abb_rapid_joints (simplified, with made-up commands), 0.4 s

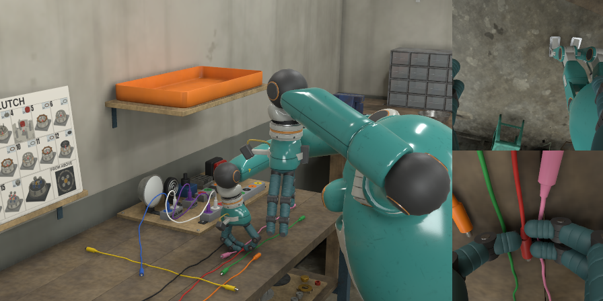R joints 78 47 -67 100 -100 97 -93, 428 -149 3, -17 -13 -98, 94 -32 -12, 4, tips 0 -14 129, 12 6 130, -12 9 131. L joints 113 126 -60 134 -50 107 -48, 232 371 325, 0 0 -100, 0 -100 0, 126, tips 0 75 145, 12 -74 147, -12 -74 147. Torso joints 445. Base. Camera 58 1482 752, 24 -93 -26, -97 -25 0
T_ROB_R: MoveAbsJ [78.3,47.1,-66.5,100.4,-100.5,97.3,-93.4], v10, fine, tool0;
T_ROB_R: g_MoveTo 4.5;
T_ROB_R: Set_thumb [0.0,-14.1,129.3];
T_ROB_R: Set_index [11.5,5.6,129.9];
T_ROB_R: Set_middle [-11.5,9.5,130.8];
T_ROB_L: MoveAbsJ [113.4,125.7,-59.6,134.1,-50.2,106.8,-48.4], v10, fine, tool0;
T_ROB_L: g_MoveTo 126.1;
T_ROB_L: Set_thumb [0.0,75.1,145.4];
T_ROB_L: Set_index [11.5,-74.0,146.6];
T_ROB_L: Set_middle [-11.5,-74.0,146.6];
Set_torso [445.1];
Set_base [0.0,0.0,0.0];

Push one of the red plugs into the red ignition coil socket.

T_ROB_R: MoveAbsJ [78.8,47.4,-66.2,100.7,-99.7,98.0,-93.3], v20, fine, tool0;
T_ROB_R: g_MoveTo 0.0;
T_ROB_R: Set_thumb [0.0,-8.0,126.4];
T_ROB_R: Set_index [11.5,1.6,127.9];
T_ROB_R: Set_middle [-11.5,5.7,128.8];
Set_base [0.0,-0.1,0.0];
